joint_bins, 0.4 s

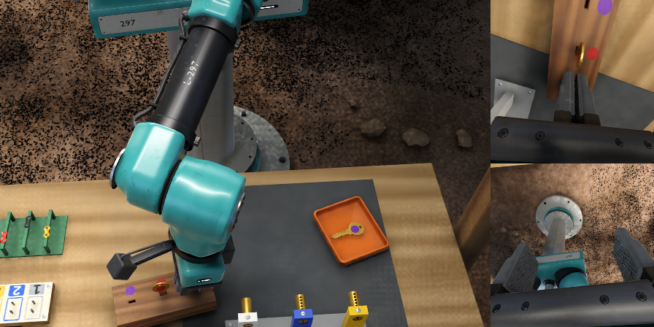R joints -16 12 110 -21 65 27, 504 -246 334, 0 0 -100, 0 -100 0, 94. L joints -24 79 37 -10 67 -58, 806 -102 54, 3 -19 -98, -100 -8 -1, 2. Camera 1164 -86 793, -59 10 -80, 17 98 0

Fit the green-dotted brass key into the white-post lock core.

128 128 128 128 128 128 255 127 125 125 128 133 128 0
